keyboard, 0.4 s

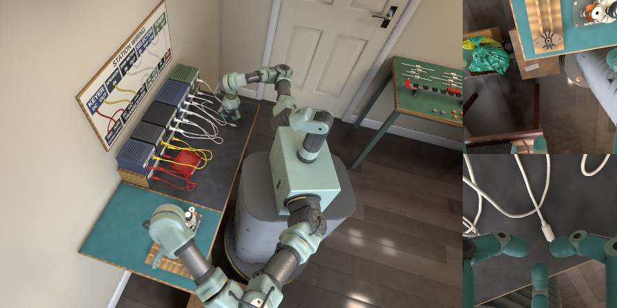R 51 1111 995, 1 100 0, 97 -1 23, 24, tips 0 -20 133, 17 10 132, -17 10 133. L -117 880 227, 0 100 0, -5 0 100, 142, tips 0 82 147, 71 -41 147, -71 -41 147. Base. Camera 1190, 4 83 56, 100 -5 0

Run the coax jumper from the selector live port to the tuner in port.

R> d2 f50 s1 e1
